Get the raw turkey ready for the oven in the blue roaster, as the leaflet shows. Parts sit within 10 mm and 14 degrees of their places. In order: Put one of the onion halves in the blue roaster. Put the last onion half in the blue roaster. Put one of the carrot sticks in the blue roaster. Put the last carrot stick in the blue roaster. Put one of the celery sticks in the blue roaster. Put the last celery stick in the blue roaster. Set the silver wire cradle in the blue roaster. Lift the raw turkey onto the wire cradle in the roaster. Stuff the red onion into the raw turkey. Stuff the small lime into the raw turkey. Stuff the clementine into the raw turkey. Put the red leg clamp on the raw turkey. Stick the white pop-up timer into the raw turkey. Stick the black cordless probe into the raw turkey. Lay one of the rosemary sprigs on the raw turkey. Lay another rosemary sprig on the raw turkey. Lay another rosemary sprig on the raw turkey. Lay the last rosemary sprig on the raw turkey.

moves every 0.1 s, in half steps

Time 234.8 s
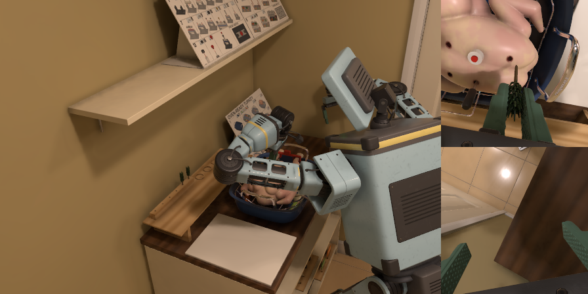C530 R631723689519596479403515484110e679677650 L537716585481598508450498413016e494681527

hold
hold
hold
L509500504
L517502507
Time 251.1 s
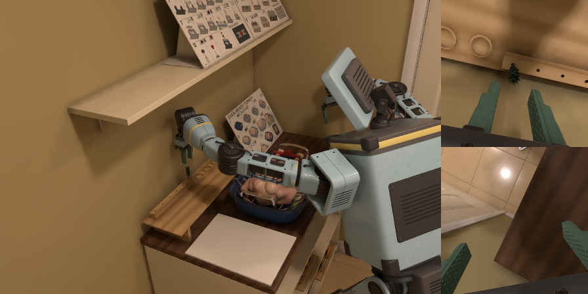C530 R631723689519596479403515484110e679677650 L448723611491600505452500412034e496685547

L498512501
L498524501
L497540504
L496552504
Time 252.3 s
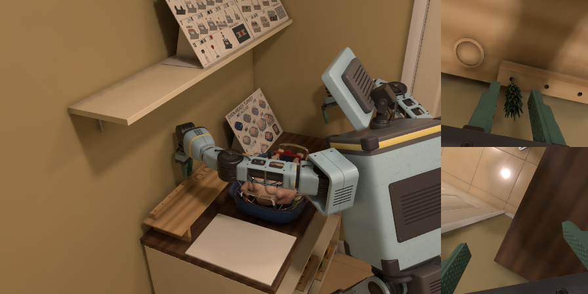C530 R631723689519596479403515484110e679677650 L446741613491600505452500413034e496692547

hold
L500500500500500500497
hold
L500500500500500500497
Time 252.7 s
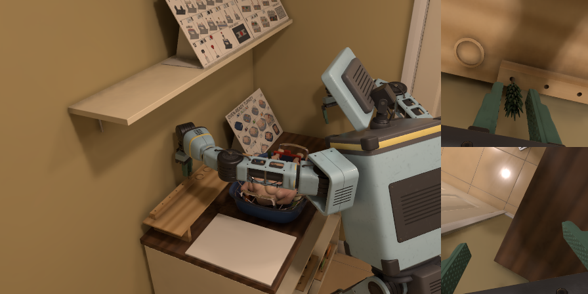C530 R631723689519596479403515484110e679677650 L446741613491600505452500412028e496692547

hold
L500500500500500500497
hold
L500500500500500500497
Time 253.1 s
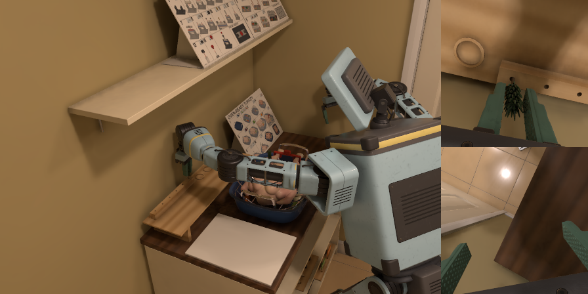C530 R631723689519596479403515484110e679677650 L446741613491600505452500412022e496692547

hold
L500500500500500500497
hold
L499500498498500501497
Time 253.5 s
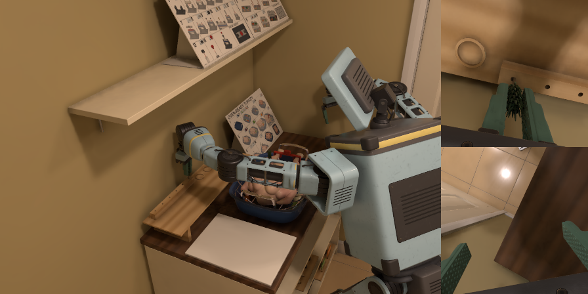C530 R631723689519596479403515484110e679677650 L446741613492600505452501412017e496692547

hold
L498498496
L498490496
L498480496
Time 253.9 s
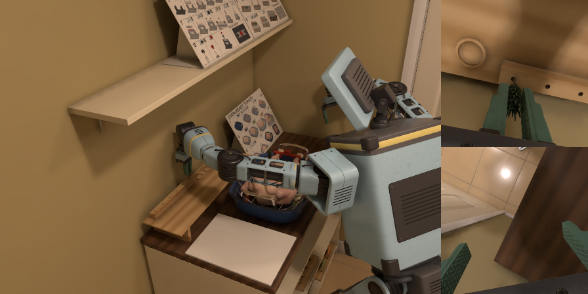C530 R631723689519596479403515484110e679677650 L446740613492600505452500412016e496692547

L498468496
L499460498
L499462498
L499472498
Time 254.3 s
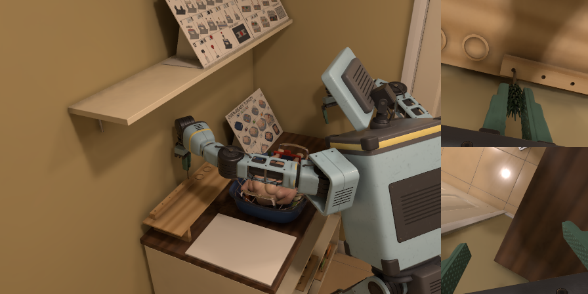C530 R631723689519596479403515484110e679677650 L446733612491600505452500412016e496689548

L501486502
L501496502
hold
hold
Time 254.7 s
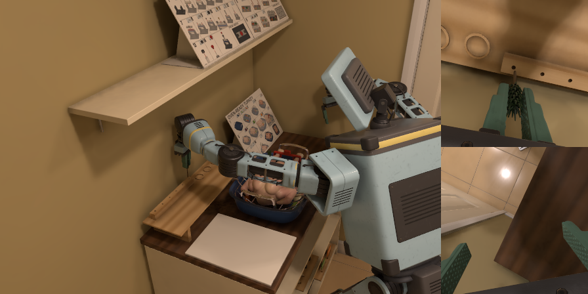C530 R631723689519596479403515484110e679677650 L446731613491600504452500412016e496688549

L504488500
L509472500
L517448498e501472493
L521430498
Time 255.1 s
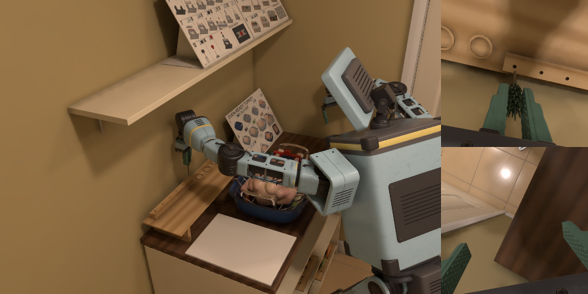C530 R631723689519596479403515484110e679677650 L448725612491600504452500412016e496685548

L529414499499502498500
L533408499
L539402498
L548406498
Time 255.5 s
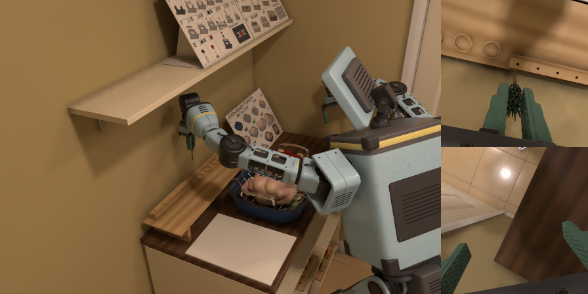C530 R631723689519596479403515484110e679677650 L455705612492600504452500412016e498677548

L568422497
L585444495497502499500e501476470
L597468494e497480463
L604488493
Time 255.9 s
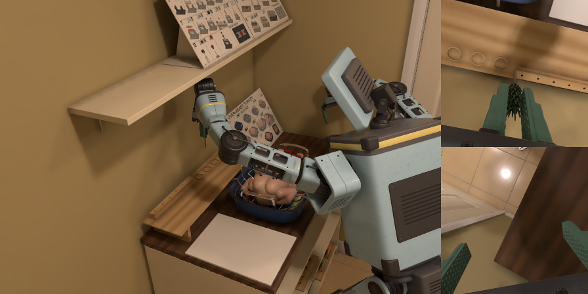C530 R631724689519596479403515484110e679678650 L472693611491600503451498413016e498671543

L606496494e495494471
L609500495498502496500e499488476
L609502495496502497500
L608502493496502497500
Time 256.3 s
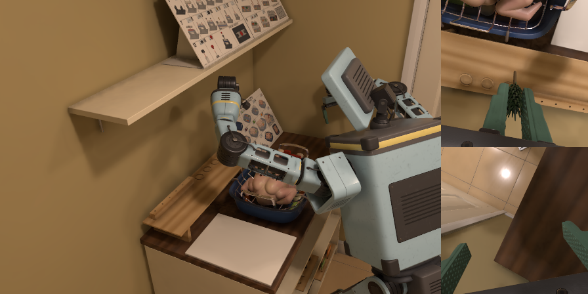C530 R631723689519596479403515484110e679677650 L495692610491600502450497413016e498670538

L609500495
L611502494
L611504494498502496500e510482515
L609510495496502497500
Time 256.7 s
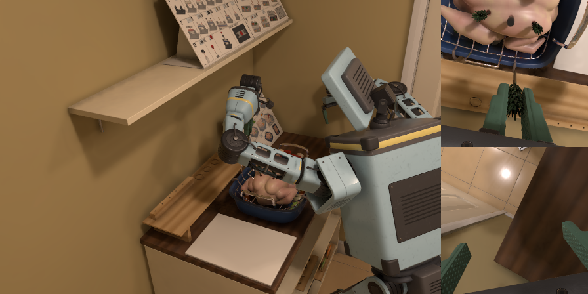C530 R631723689519596479403515484110e679677650 L515692608491600502450497414016e499667540

L605524495
L598542495
L585562495498500496500
L572576495e503512523
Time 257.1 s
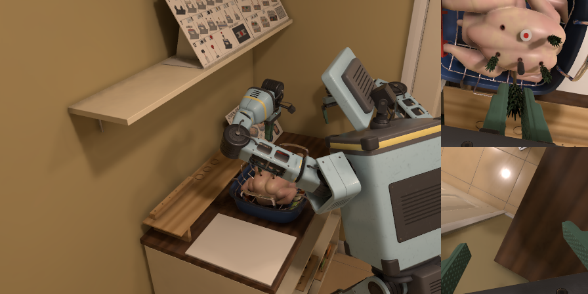C530 R631723689519596479403515484110e679677650 L538700607491600501449496414016e501667545

L559578497e504508521
L548570498499502498500e503514523
L535552498e503512519
L521534498
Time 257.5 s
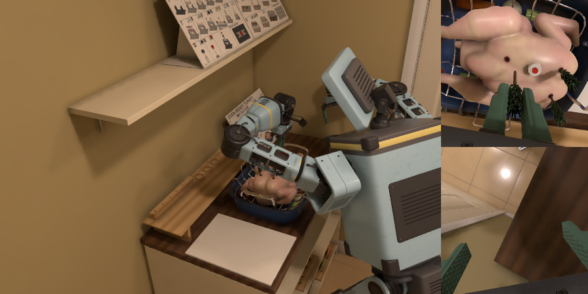C530 R631723689519596479403515484110e679678650 L548715606492600500448496415016e501669550

L511514499
hold
L500502500
hold
hold
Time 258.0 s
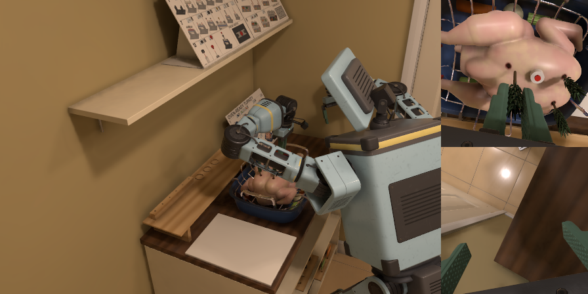C530 R631723689519596479403515484110e679678650 L550717606492600500448496415016e501670550

hold
L509500504500498500500
L516500510
L514506511
L504512507
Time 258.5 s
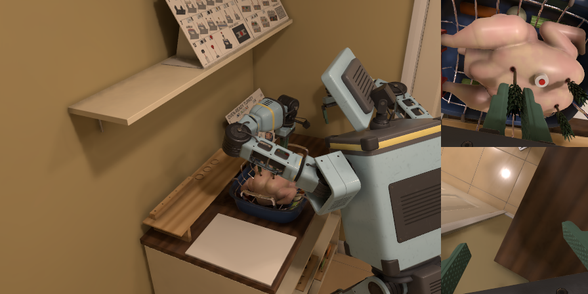C530 R631723689519596479403515484110e679678650 L552718608492600500449496414016e502669553

L496516504
L492518502
L494518501
L498520501
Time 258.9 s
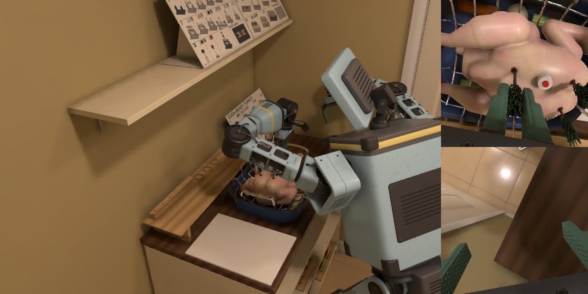C530 R631723689519596479403515484110e679678650 L551721608492600500449496414016e502671553

L500524500
L500526500
L499526498
L501524497
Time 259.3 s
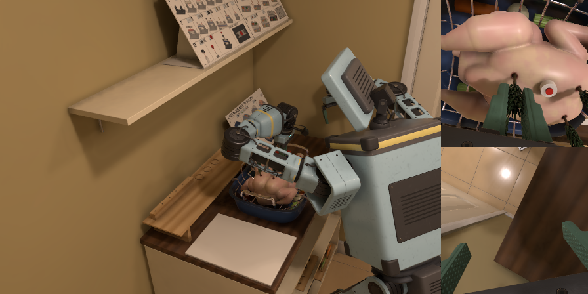C530 R631723689519596479403515484110e679678650 L551727608492600500449496414016e501674553

L502514499
hold
L500500500
hold
L500500500500500500518
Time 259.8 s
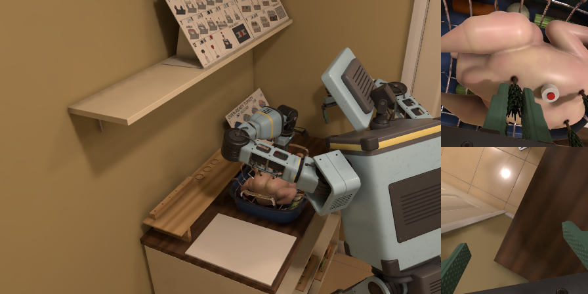C530 R631723689519596479403515484110e679678650 L551728608492600500449496414016e501674553

hold
hold
hold
L500498500
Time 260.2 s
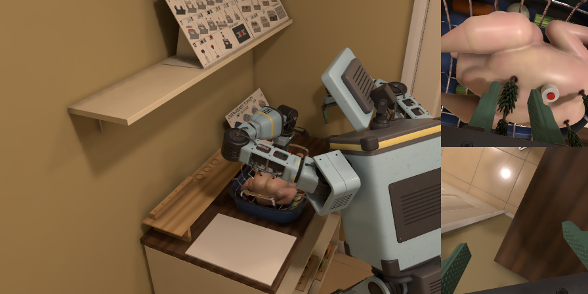C530 R631723689519596479403515484110e679678650 L551728608492600500449496414034e501674553

L500488500
L500474500
L502456499e507474496
L503438501
